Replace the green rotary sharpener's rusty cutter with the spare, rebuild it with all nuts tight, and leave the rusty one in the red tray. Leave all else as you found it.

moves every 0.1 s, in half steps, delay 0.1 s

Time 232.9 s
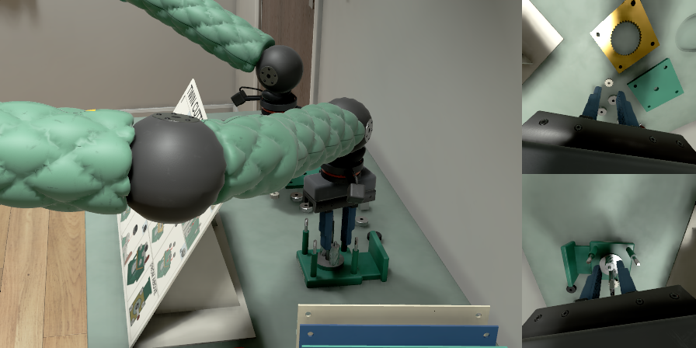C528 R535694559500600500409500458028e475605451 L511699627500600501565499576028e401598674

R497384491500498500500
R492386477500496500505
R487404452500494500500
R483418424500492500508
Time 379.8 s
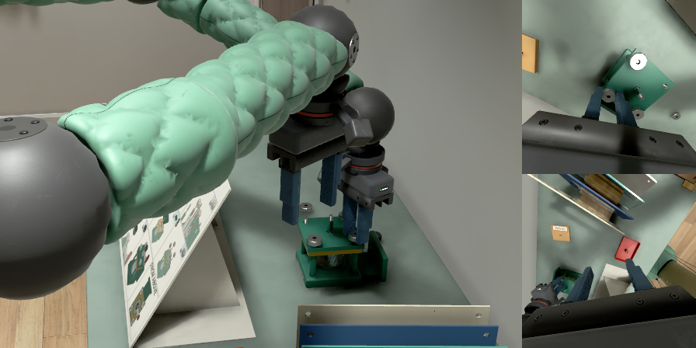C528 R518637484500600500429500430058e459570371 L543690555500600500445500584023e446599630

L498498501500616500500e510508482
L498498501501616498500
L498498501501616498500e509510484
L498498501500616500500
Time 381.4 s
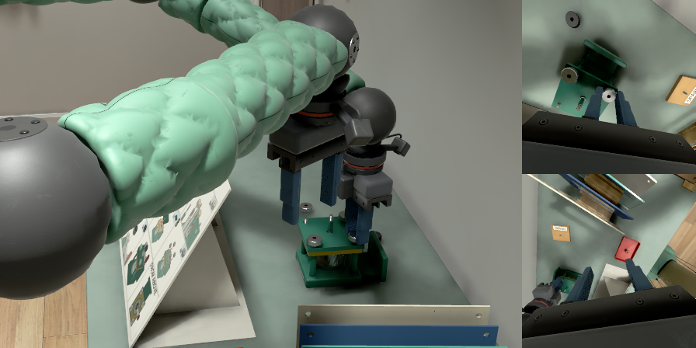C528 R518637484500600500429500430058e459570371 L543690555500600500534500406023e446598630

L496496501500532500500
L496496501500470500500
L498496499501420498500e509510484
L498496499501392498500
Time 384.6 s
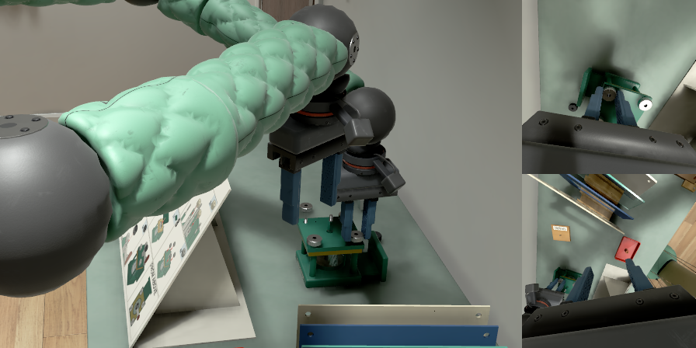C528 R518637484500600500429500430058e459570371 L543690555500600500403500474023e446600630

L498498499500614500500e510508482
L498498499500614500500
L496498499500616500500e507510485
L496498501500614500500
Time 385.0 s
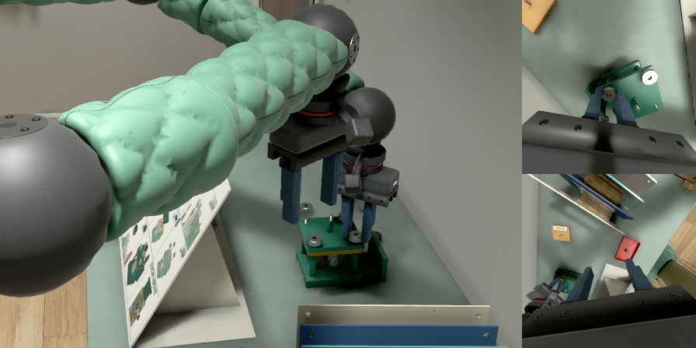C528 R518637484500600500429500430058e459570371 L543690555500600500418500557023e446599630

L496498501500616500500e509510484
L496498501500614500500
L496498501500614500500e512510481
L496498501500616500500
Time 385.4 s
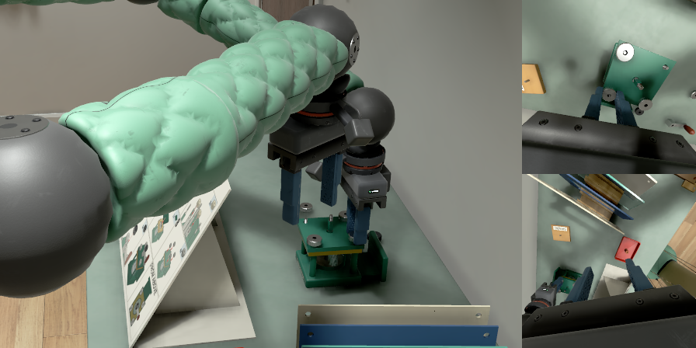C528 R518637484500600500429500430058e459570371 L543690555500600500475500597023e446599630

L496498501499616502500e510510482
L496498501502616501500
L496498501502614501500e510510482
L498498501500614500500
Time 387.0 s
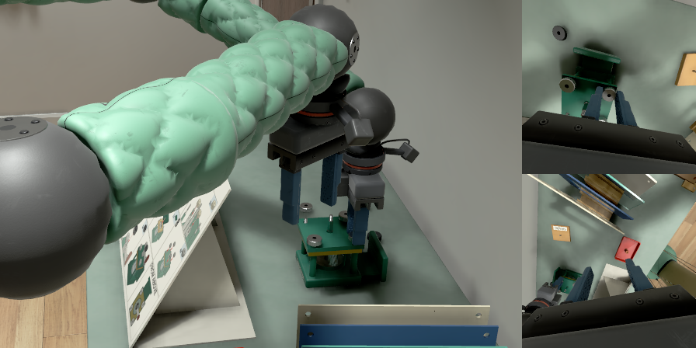C528 R518637484500600500429500430058e459570371 L543690555500600500517500401023e446598630

hold
hold
L498494499
hold
hold
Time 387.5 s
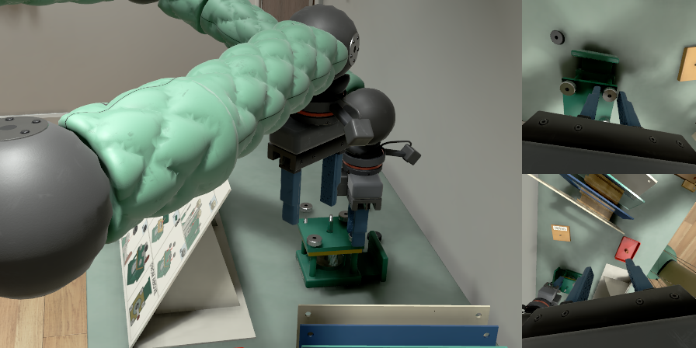C528 R518637484500600500429500430058e459570371 L543690555500600500509500400031e446599630

hold
L498498499501454498500
L498498499501410498500e512510481
L498498501500386500500
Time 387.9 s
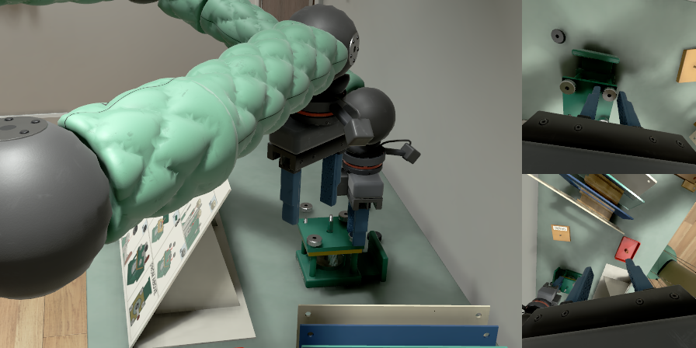C528 R518637484500600500429500430058e459570371 L543690555500600500520500402031e446599630

L498494499500384500500e510508482
L498496499500386500500
L498496499500386500500e510510482
L496498501500386500500
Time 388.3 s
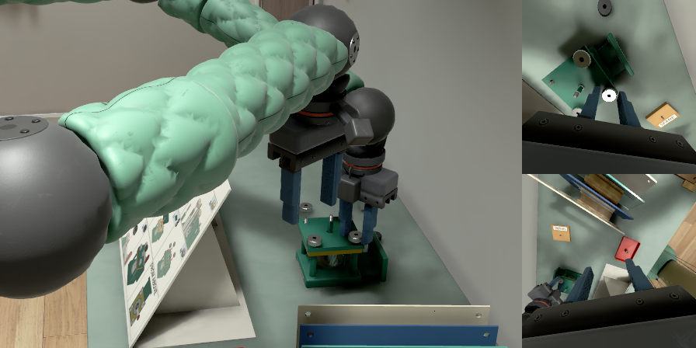C528 R518637484500600500429500430058e459570371 L543690555500600500579500439031e446598630

L498496501500384500500e512510481
L498498499500384500500
L498496499500386500500e510512482
L496496499500386500500
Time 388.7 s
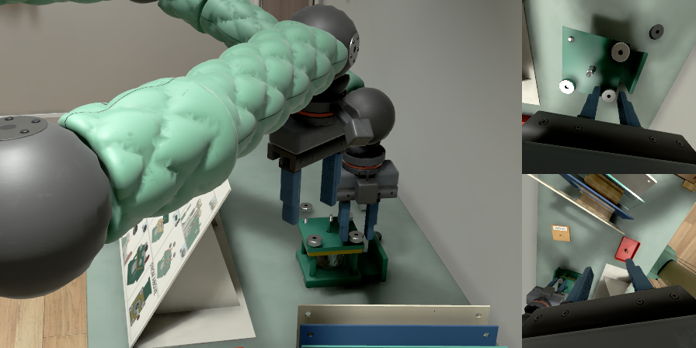C528 R518637484500600500429500430058e459570371 L543690555500600500597500526031e446599630

L498496501500384500500e512510481
L498498501500386500500
L498496499500384500500e510510482
L498496499500384500500
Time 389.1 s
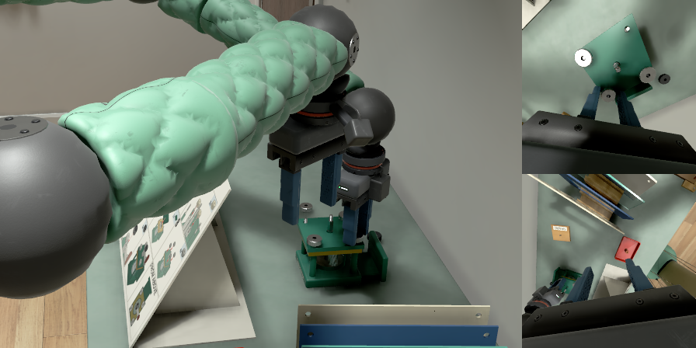C528 R518637484500600500429500430058e459570371 L543690555500600500557500582031e446599630

L498498499500384500500e510512482
L496500501500386500500
L498496499500386500500e507512485
L498496499500386500500
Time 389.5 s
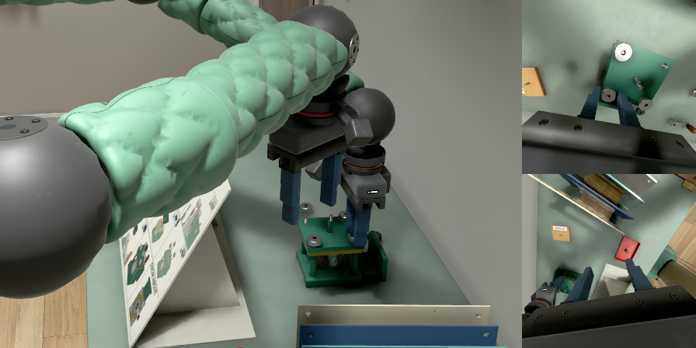C528 R518637484500600500429500430058e459570371 L543690555500600500468500595031e446599630

L498496499500386500500e510510482
L496498501500386500500
L498496499501384498500e509508484
L498498499500386500500
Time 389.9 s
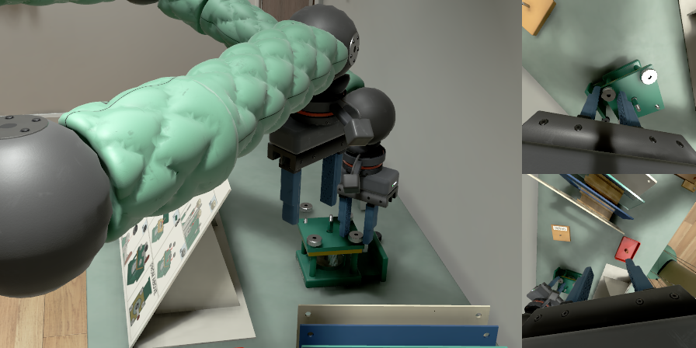C528 R518637484500600500429500430058e459570371 L543690555500600500414500551031e446599630

L498496499500390500488e510512482
L498496501500422500500
L498496499500464500500
hold
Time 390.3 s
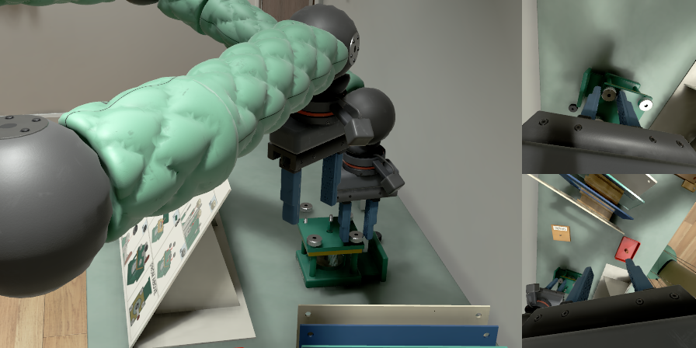C528 R518637484500600500429500430058e459570371 L543690555500600500404500471024e446599630

L498498499500504500500
L498498499500538500493
L498498499500580500504e510510482
L498498499500606500500
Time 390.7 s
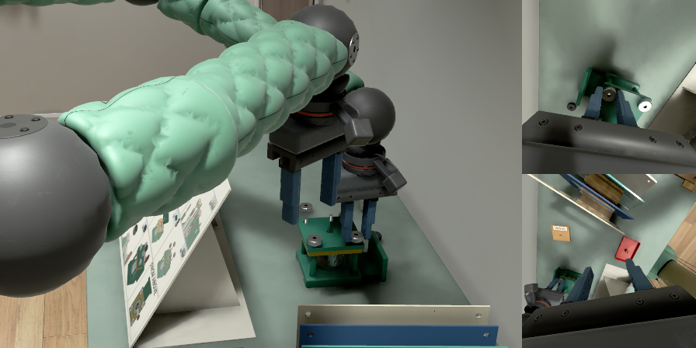C528 R518637484500600500429500430058e459570371 L543690555500600500403500477024e446600630

L498498499500614500500e510508482
L498498499500616500500
L496498499500614500500e509510484
L496498501500614500500
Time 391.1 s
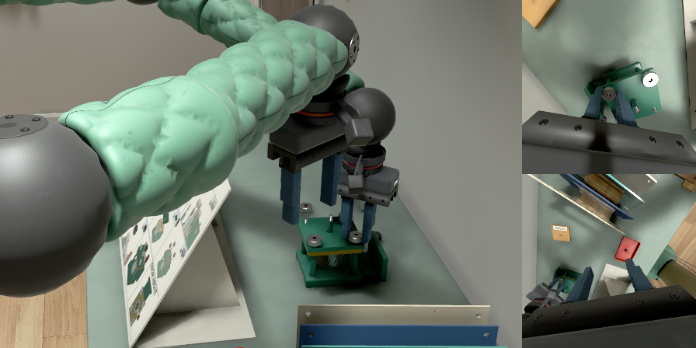C528 R518637484500600500429500430058e459570372 L543690555500600500410500544024e446599630

L496498501500614500500e509508484
L496498501500616500500
L496498501500614500500e510510482
L496498501500616500500
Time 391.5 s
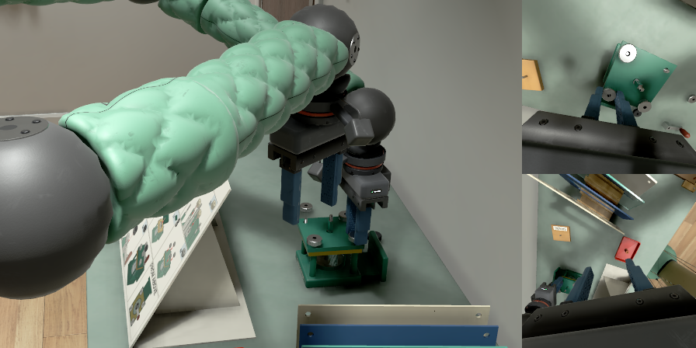C528 R518637484500600500429500430058e459570371 L543690555500600500470500595024e446599630

L496498501500614500500e512510481
L496498501500616500500
L496498501500614500500e512510481
L496498501502614501500
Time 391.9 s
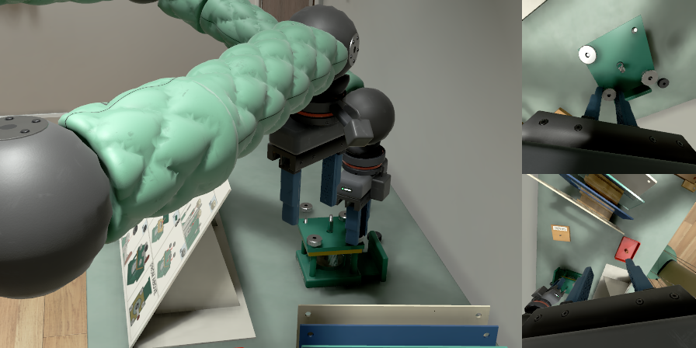C528 R518637484500600500429500430058e459570371 L543690555500600500557500582024e446599630

L498498501502616501500
L498498501502616501500e510512482
L497498503500614500500
L497498503500614500500e509508484
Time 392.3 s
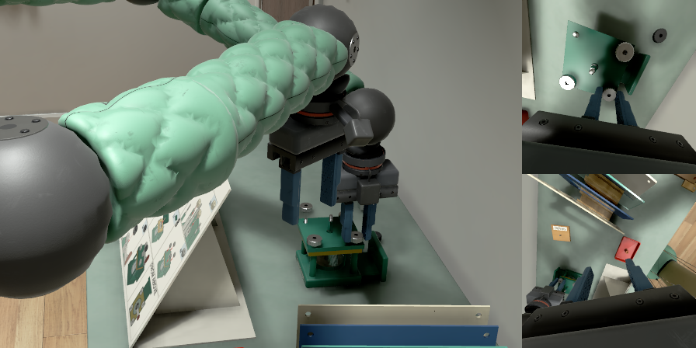C528 R518637484500600500429500430058e459570371 L543690555500600500599500514024e446599630

L497498503500614500500
L498498501500616500500e510508482
L498498501500616500500
L498498501500614500500e510510482
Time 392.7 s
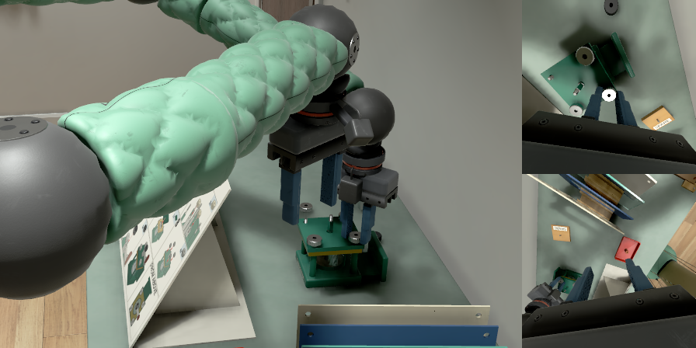C528 R518637484500600500429500430058e459570371 L543690555500600500578500437024e446599630

L498498501501616498510
L498498501501584498508
L498498501500542500500
hold
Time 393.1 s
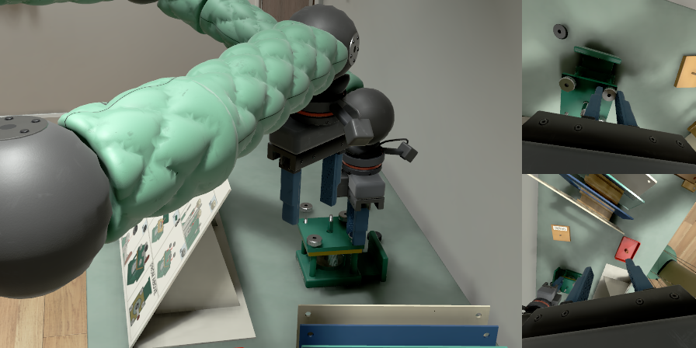C528 R518637484500600500429500430058e459570371 L543690555500600500519500402024e446599630

L498496499500500500500
L498496499500470500500e512504481
L498496499500428500500
L498494499500398500500
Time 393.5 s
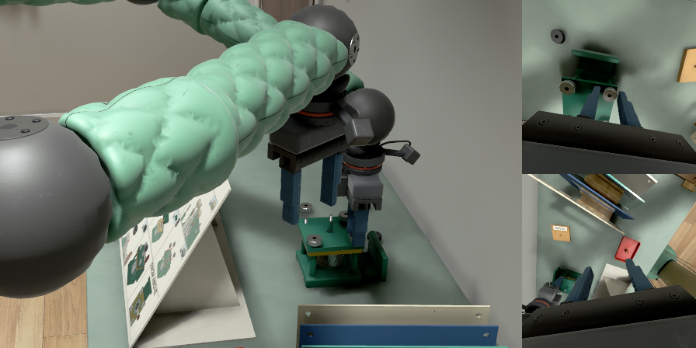C528 R518637484500600500429500430058e459570371 L543691555500600500517500401032e446599630

L498494499500384500500e510512482
L498496501502384501500
L498498501502386501500e513508479
L498500499500386500500
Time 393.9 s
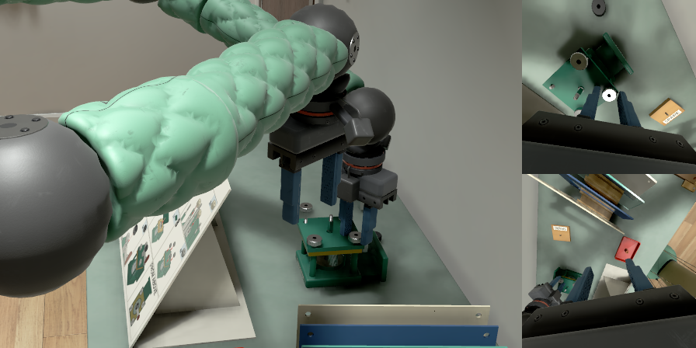C528 R518637484500600500429500430058e459570371 L543690555500600500574500433032e446598630

L498496499501384498500e509512484
L498496499500386500500
L498496501500384500500e512510481
L498498501500384500500
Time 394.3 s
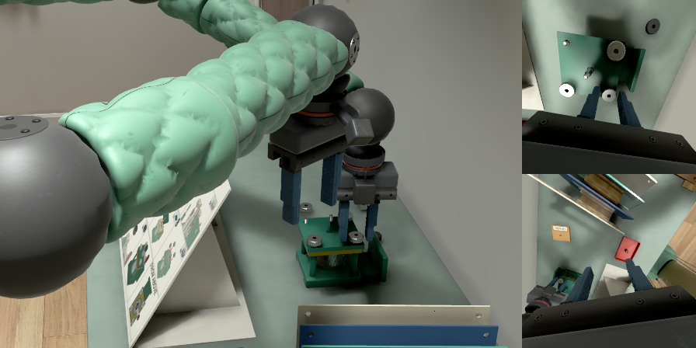C528 R518637484500600500429500430058e459570371 L543690555500600500600500507032e446599630

L498496499500386500500e510510482
L498496499500384500500
L498496499500386500500e510510482
L496498499500384500500
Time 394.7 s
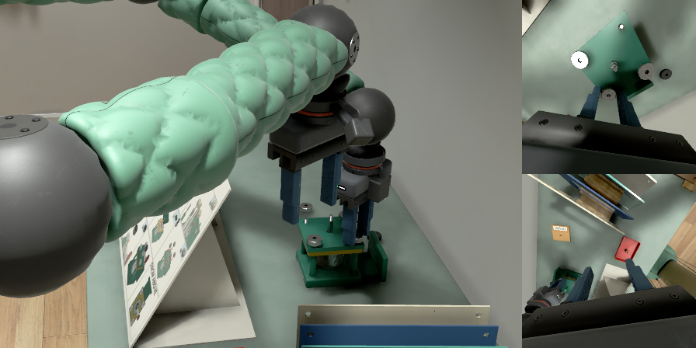C528 R518637484500600500429500430058e459570371 L543690555500600500555500583032e446599630

L498496499500386500500e512512481
L498496501500384500500
L498496501500386500500e507512485
L498496499500386500500
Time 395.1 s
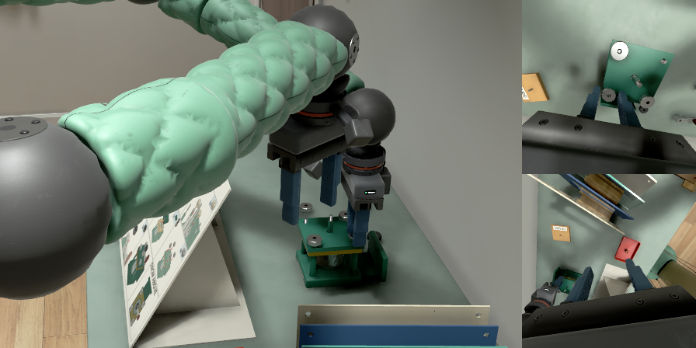C528 R518637484500600500429500430058e459570371 L543690555500600500476500597032e446599630

L498498499500384500500e510510482
L496500499500386500500
L498496499501386498500e509510484
L498496499500386500500
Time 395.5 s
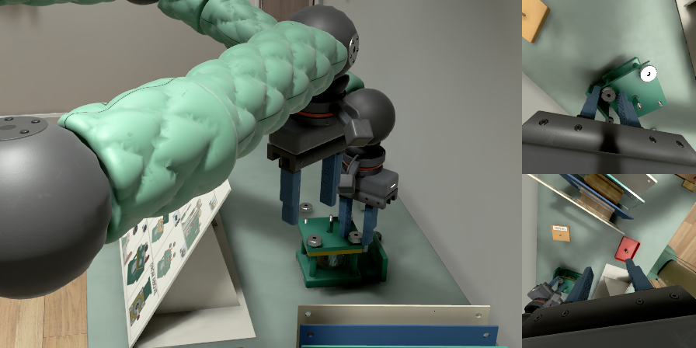C528 R518637484500600500429500430058e459570371 L543691555500600500413500549032e446599630

L498496501500386500500e512510481
L496498501500404500487
L498496499501446498500
hold
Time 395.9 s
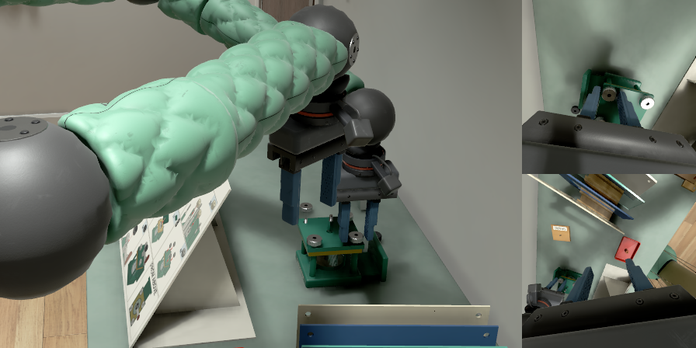C528 R518637484500600500429500430058e459570371 L543690555500600500403500475025e446599630

hold
hold
L498496499500500500493
L498496499500500500504
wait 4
L498496499500548500500
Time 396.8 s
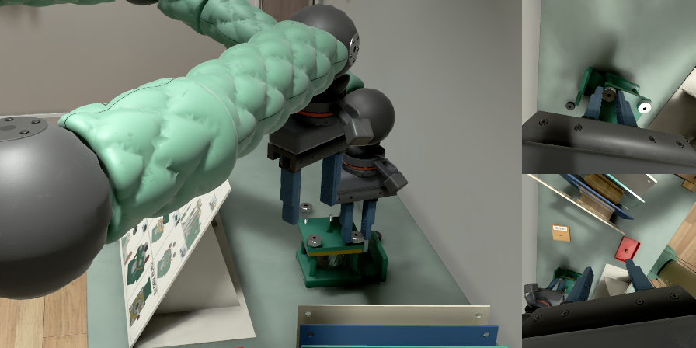C528 R518637484500600500429500430058e459570371 L543690555500600500405500468024e446599630

L498498499500594500500e510510482
L498498499500616500500
L498498499500618500500e510508482
L498498499500616500500
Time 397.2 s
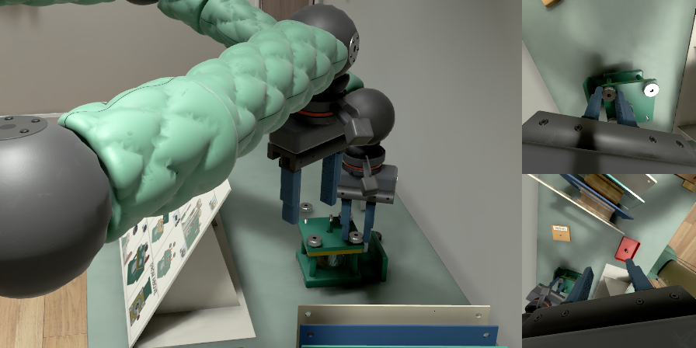C528 R518637484500600500429500430058e459570371 L543691555500600500405500530024e446599630

L496498499500616500500e512510481
L496498501500620500500
L496498501500620500500e512510481
L496498501500616500500
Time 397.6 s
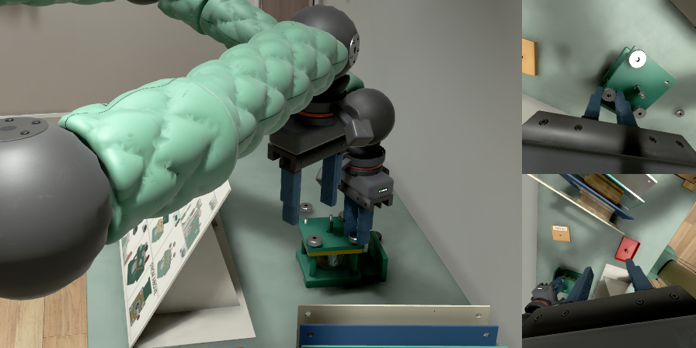C528 R518637484500600500429500430058e459570371 L543691555500600500458500591024e446599630

L496498501500618500500e512510481
L496498501500618500500
L496496501502620501500e510512482
L496496501502618501500
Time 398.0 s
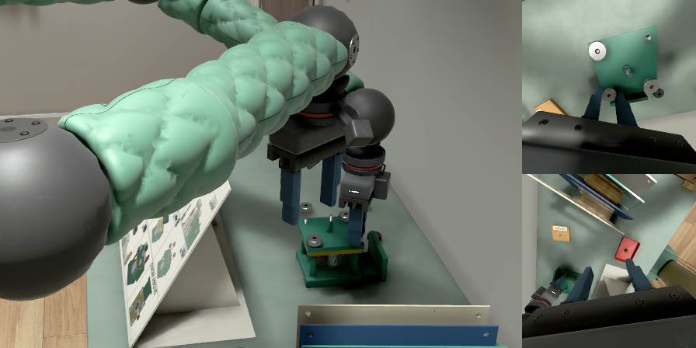C528 R518637484500600500429500430058e459570371 L543691555500600500540500592024e446599630

L496496501502616501500e513508479
L496496501500618500500
L498496501500618500500e510508482
L497496503500618500500
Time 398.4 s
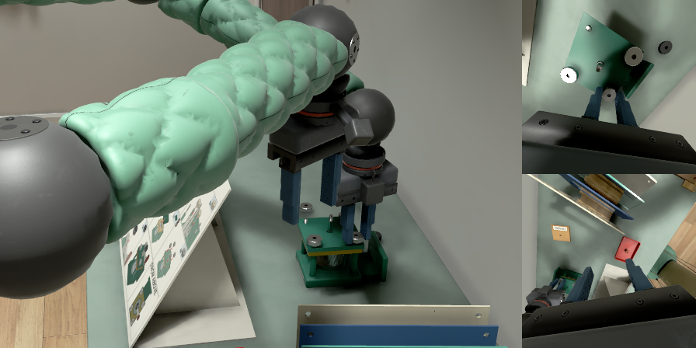C528 R518637484500600500429500430058e459570371 L543691555500600500595500532024e446599630

L497496503502618501500e510508482
L497496503502618501500
L498496501500620500500e510508482
L498496501500618500500
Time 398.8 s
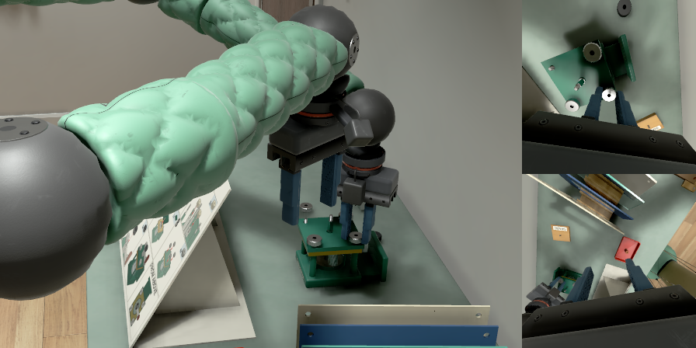C528 R518637483500600500429500430058e459570371 L543691555500600500592500461024e446599630

L498496501500618500500e510508482
L498496501501616498500
L498496501501596498500
L498496501500570500500e512510481
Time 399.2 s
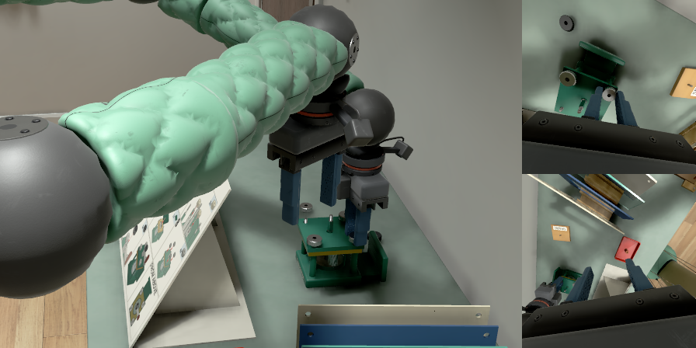C528 R518637484500600500429500430058e459570371 L543691555500600500534500406024e446599630

L498496501500538500500
L498496501500516500500
hold
hold
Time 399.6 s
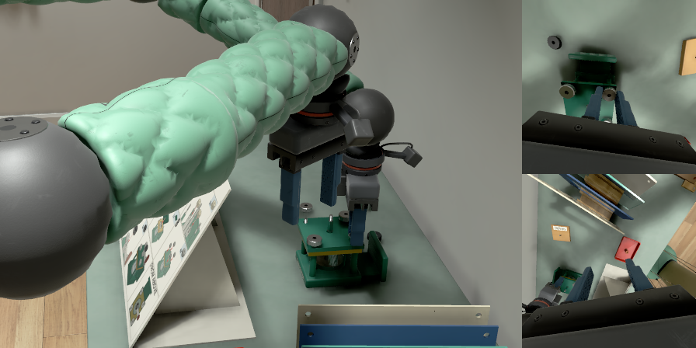C528 R518637484500600500429500430058e459570371 L543691555500600500501500400023e446598630

L498496501500514500500
L498496501500530500500
L498496501500536500500
L498496501500530500500
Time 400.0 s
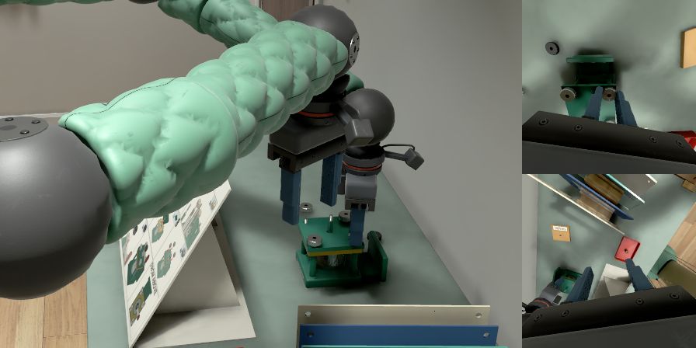C528 R518637484500600500429500430058e459570371 L543691555500600500491500400023e446599630

L498496501500520500500
hold
hold
L498496501501502498510
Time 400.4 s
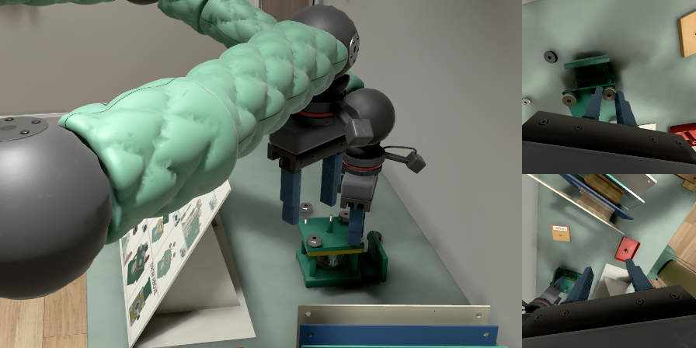C528 R518637484500600500429500430058e459570371 L543691555500600500477499403023e446599630

hold
hold
L498498499502500501500
hold
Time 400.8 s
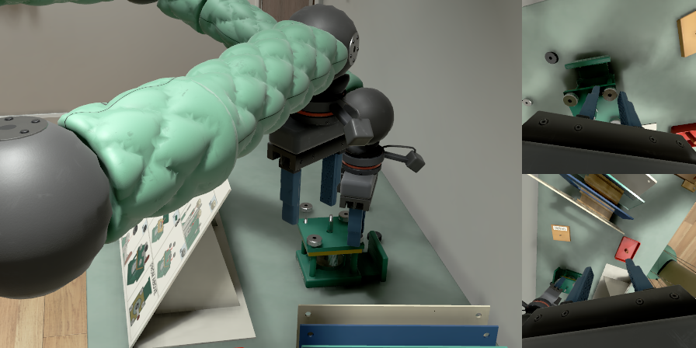C528 R518637484500600500429500430058e459570371 L543690555500600500477500403033e445599631

L499498498500500500500
L498496499
hold
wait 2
L498478499
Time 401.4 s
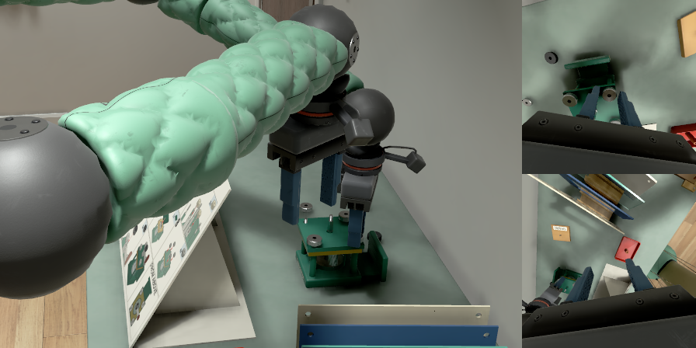C528 R518637484500600500429500430058e459570371 L543691555500600500477500403033e446599630

L498462501500498500500e510488486
L494456513500484500500
L488464526500468500500
L488478534500456500500
